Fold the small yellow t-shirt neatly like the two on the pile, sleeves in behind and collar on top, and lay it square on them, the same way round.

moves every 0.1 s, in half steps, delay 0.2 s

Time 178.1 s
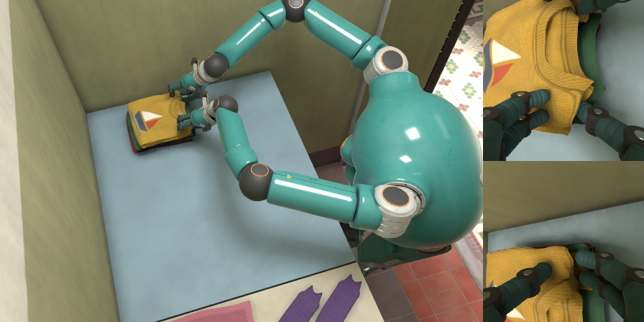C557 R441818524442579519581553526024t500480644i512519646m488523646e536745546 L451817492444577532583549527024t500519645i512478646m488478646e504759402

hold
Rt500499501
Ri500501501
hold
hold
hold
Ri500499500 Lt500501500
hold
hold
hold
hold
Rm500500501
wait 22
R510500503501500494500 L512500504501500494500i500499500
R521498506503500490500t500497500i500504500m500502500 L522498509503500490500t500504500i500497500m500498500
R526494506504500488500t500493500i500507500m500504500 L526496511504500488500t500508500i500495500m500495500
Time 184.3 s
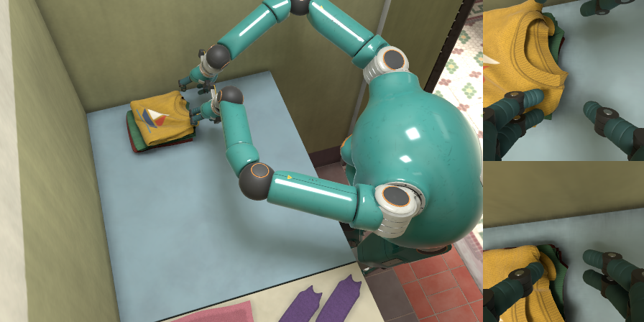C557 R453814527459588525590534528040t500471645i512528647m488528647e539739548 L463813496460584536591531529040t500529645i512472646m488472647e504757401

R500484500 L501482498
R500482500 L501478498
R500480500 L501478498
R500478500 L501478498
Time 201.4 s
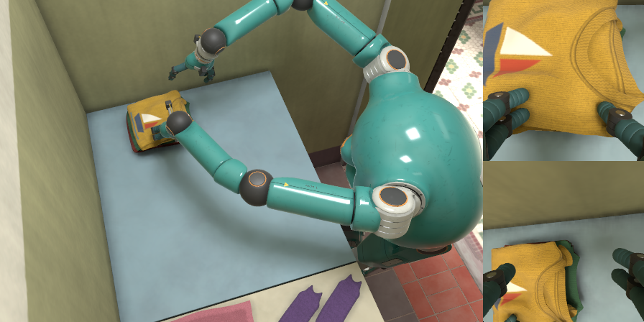C557 R452795523462589525591531529100t500441646i512558646m488558647e539731544 L438816486476583551595509530070t500544645i512457646m488457647e504767403

hold
hold
L500500500
L500496500
L498490499
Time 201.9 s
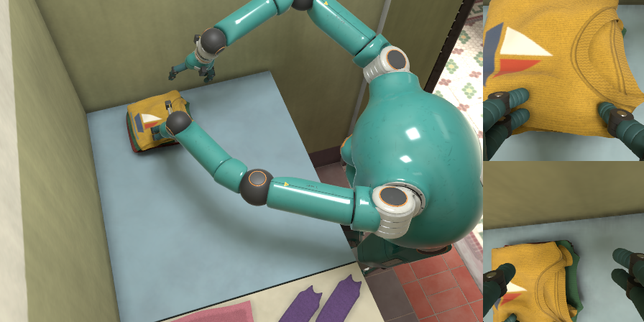C557 R452795523462589525591531529100t500441646i512558646m488558647e539732544 L437816486476583551595509531070t500544645i512457646m488457646e504767403

L498486499t500500501
L499482497
L501478498
L501476498
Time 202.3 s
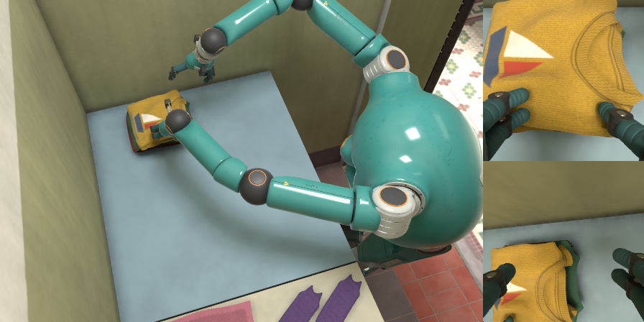C557 R452795523462589525591531529100t500441646i512558646m488558647e539731544 L437814486476583551595509530070t500544646i512457646m488457646e504765403

L502478496
L502486496
hold
hold
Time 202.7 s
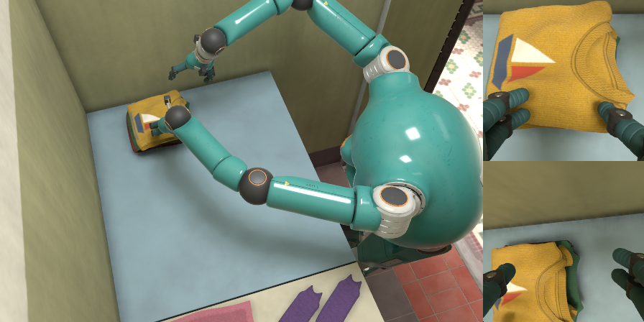C557 R452795523461589525591531529100t500441646i512558646m488558647e539731544 L438809485476583551595509531070t500544646i512457646m488457646e504763401

L499500502
hold
hold
L501488498t500504499i500496500m500495500
L504476496t500513499i500487500m500487500
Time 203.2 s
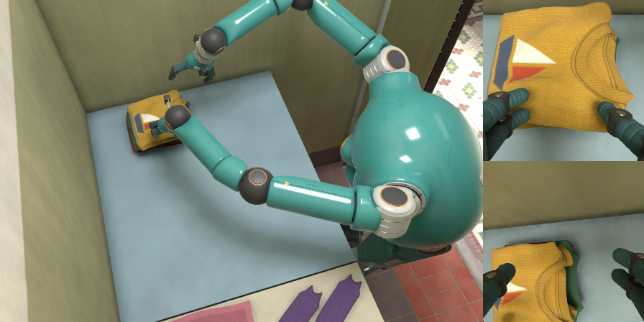C557 R452795523462589525591531529100t500441646i512558646m488558647e539731544 L437809485476583551595509530070t500544646i512457646m488457646e504763402

L512468495499500502500t500514500i500486500m500485500
L521468495498500504500i500489500
L534468494499500506500
L545468495498500508500
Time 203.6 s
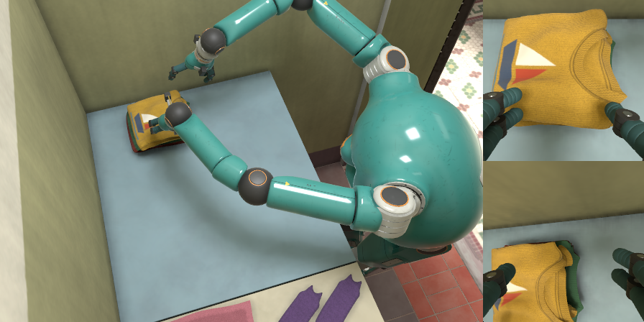C557 R452795523462589525591531529100t500441646i512558646m488558647e539731544 L439804485475583551595510530094t500556646i512445647m488445647e503759398

L551470496496500507500
L553474497497500505500
L550480498497500505500
L547488501496502507500
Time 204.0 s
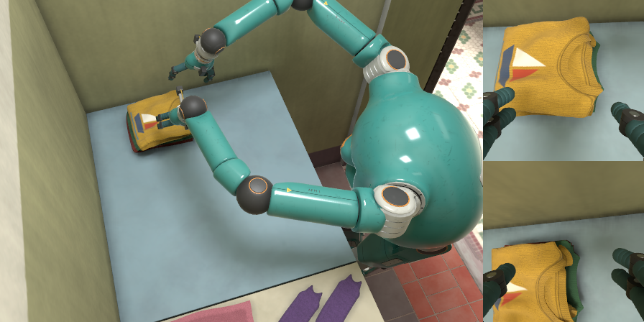C557 R452795523462589525591531529100t500441646i512558646m488558647e539731544 L449797484470582549594516530099t500559646i512442647m488442647e503753388

L544492502497502510500
L541492502497500510500
L537494503496500507500
L536496504496500507500e504480496
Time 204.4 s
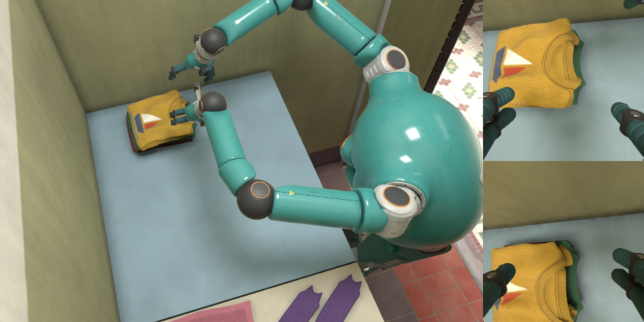C557 R452795523462589525591531529100t500441646i512558646m488558647e539731544 L459794484465580548593523530100t500559646i512442647m488442647e504748384

L531496504497500505500e504480500
L528498503497500505500
L525498503
L521502503498500504500
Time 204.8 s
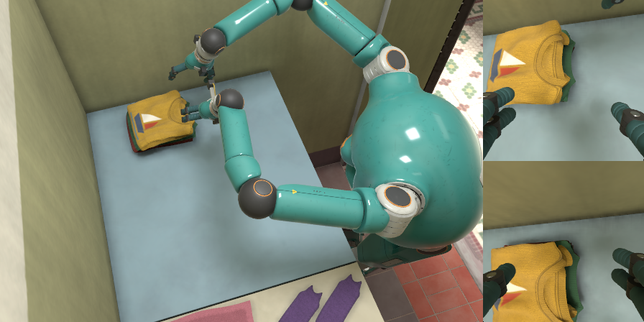C557 R452795523461589525591531529100t500441646i512558646m488558647e539731544 L466793484460579546591529529100t500559646i512442647m488442647e504745383

hold
hold
hold
R488502496t500509500i500491500m500491500 L506500496500498500500
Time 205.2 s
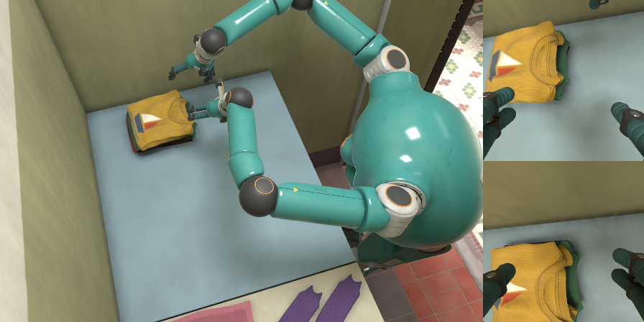C557 R452795523462589525591531529100t500441646i512558646m488558647e539731544 L469793485458579545590531529100t500559646i512442647m488442647e505744384

R477506493t500513500i500487500m500488500 L512500490499496497500
R469508491i500487500m500488500 L514498485497494496500
R463508489501500498500i500495500m500495500 L517498484496492498500
R459510489t500503500i500496500m500495500 L522496482496492498500
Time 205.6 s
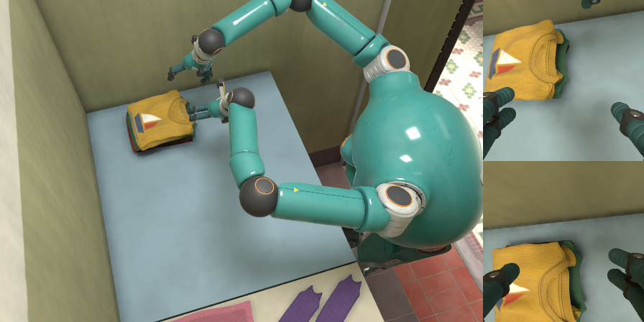C557 R449796522462589525591531529082t500450646i512549646m488549646e536733540 L471793483458580544590530531100t500559646i512442647m488442647e505743383

R455512487t500495500i500499500m500499500 L524496478497492496500
R453514488500500500500t500501500i500492500m500492500 L528496476496490496500
R453516488t500500499i500499500m500498500 L530496475496488496500
R457518488500500500500t500505500i500497500m500497500 L531496473496488496500
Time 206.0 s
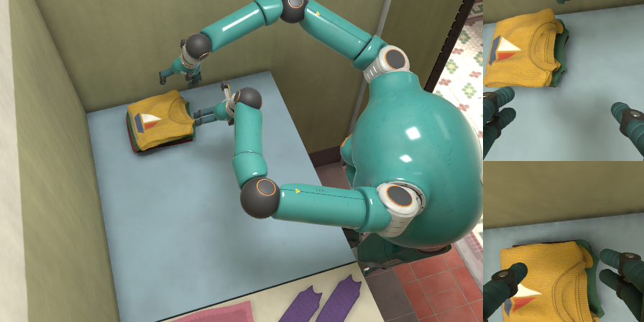C557 R439798520462589526591530529076t500452646i512544646m488545646e529738531 L476792479457581539589529536100t500559646i512442647m488442647e506740380

R459518489500500500500t500513499i500492499m500492499 L532496471494488495500
R465518489t500502500i500502500m500502500 L535494470494486495500
R474520494500500500500m500503500 L535496470494486495500
R484520496 L532496471496488496500
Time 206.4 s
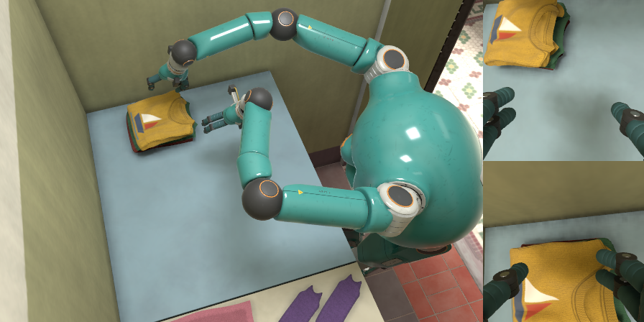C557 R430802518463589526591529529061t500460645i512538646m488538646e523745520 L483791473456584532586528543100t500559646i512442647m488442647e507737378

R490518497i500502500 L531494473496488496500e509478491
R492518498 L531496473494488495500
R494520499 L531496473494488495500
R496518498 L528496476496488496500
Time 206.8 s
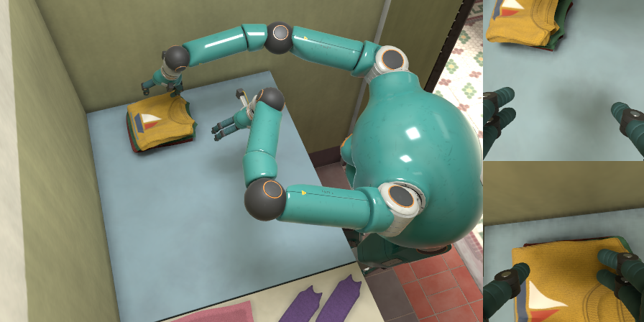C557 R427807517463589526591529529069t500456645i512543646m488542646e521750516 L490790466456586525582527550100t500559646i512442647m488442647e508733377

R498516499 L525496477496490496500
R500516500 L523498480497490496500
R500514500 L519498485496492498500
R499512502 L515498487496494498500
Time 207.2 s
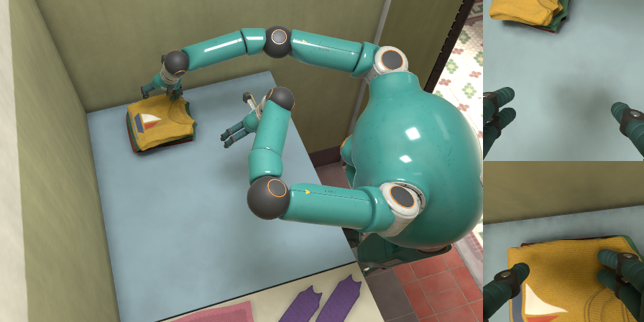C557 R426810517463589526591530529070t500456645i512543646m488543646e521752516 L496789461457589519579526556100t500559646i512442647m488442647e510731375

R498508499 L514498489497496496500
R498506499
hold
R500500500
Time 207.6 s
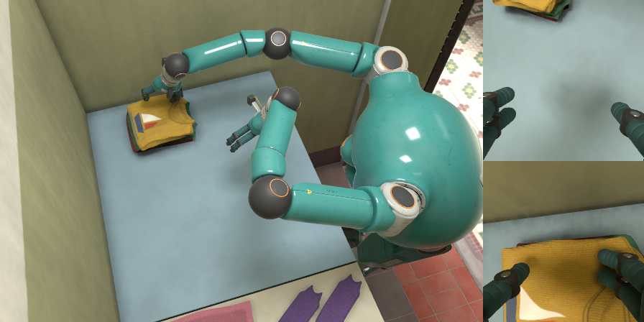C557 R426813517463589526591530529070t500456645i512543646m488543646e521753515 L499789458458590515577526559100t500559646i512442647m488442647e510730375

hold
hold
R500504500m500501501
R500506500
hold
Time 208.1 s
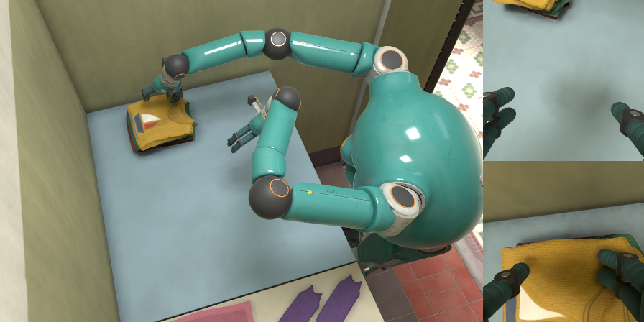C557 R426813517463589526591530529070t500456645i512543646m488543646e521753516 L499789458458590515577526559100t500559646i512442647m488442647e510730375

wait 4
R498502499
Rm500501499
R500502500
hold
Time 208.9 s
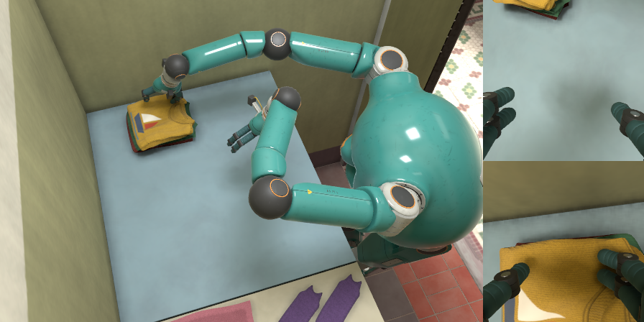C557 R426813517463589526591530529070t500456645i512543646m488543647e520754515 L499789458458590515577526559100t500559646i512442647m488442647e510730375

hold
hold
R500504500
R500506500
hold
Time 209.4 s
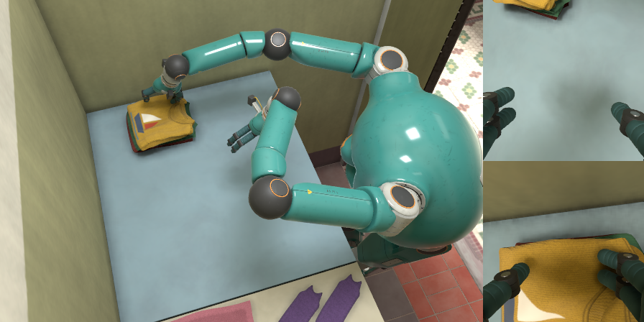C557 R426814517463589526591530529070t500456645i512543646m488543646e520754516 L499789458458590515577526559100t500559646i512442647m488442647e510730375

Rm500500501
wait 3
R498504499
R498506499m500501500
R498506499
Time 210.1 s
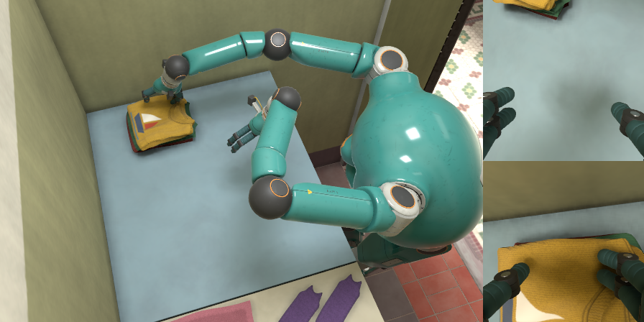C557 R426814517463589526591529529070t500456645i512543646m488543647e520754516 L499789458458590515577526559100t500559646i512442647m488442647e510730375

hold
R500504500
hold
R499504502500500500500m500502500
hold
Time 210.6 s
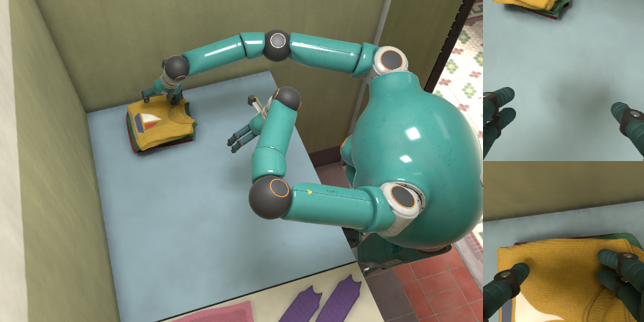C557 R426815517463589526591529529070t500456645i512543646m488542647e520754515 L499789458458590515577526559100t500559646i512442647m488442647e510730375

R498504499
hold
hold
R500506500
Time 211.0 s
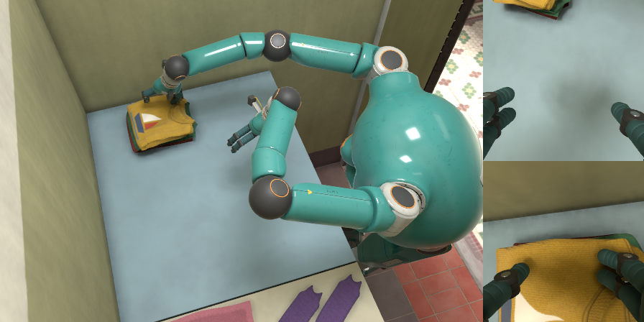C557 R426815517463589526591529529070t500456645i512543646m488543646e520755515 L499789458458590515577526559100t500559646i512442647m488442647e510730375

R500508500
hold
hold
hold
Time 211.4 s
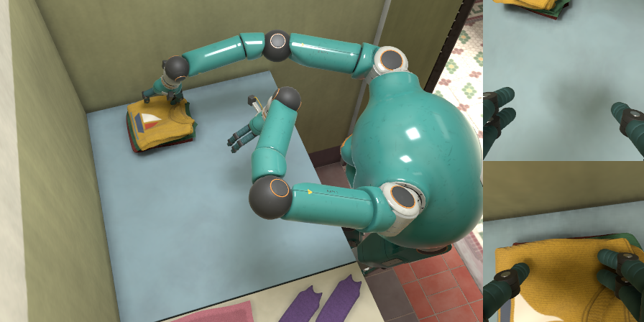C557 R426815517463589526591529529070t500456645i512543646m488542646e520755515 L499789458458590515577526559100t500559646i512442647m488442647e510730375

Rm500503501
R498500499
R498494499
R500488500
R500482500
R500478500m500501500
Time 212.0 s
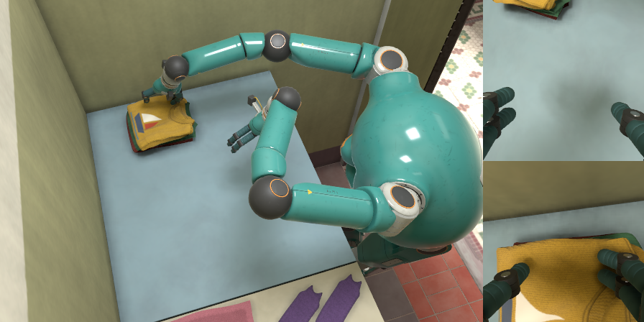C557 R426814517463589526591529529070t500456645i512543646m488544647e520754515 L499789458458590515577526559100t500559646i512442647m488442647e510730375

R500474500m500500499
R500474500m500499499
R500478500
R496482500498500504500m500499500
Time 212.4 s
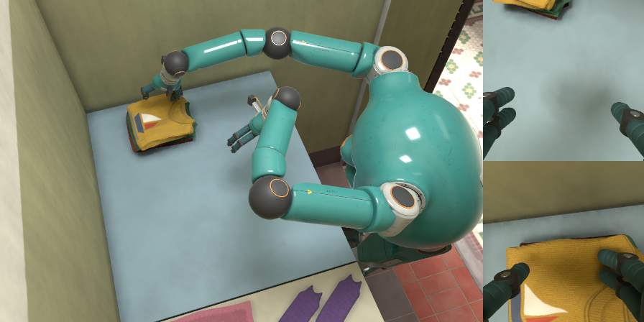C557 R426809516463589526591529529070t500456645i512543646m488544647e521751515 L499789458458590515577526559100t500559646i512442647m488442647e510730375

R490486497497500510500
R479488492496500516500
R465490485495500520500
R454494480492500521500
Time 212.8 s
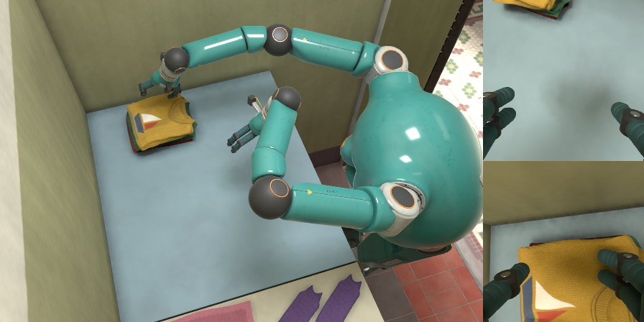C557 R423805516457587524589536528070t500456645i512543646m488543646e521750517 L499789458458590515577526559100t500559646i512442647m488442647e510730375

R454498480492500521500
R462498486495500520500
R478498491496500516500
R489502495497500510500
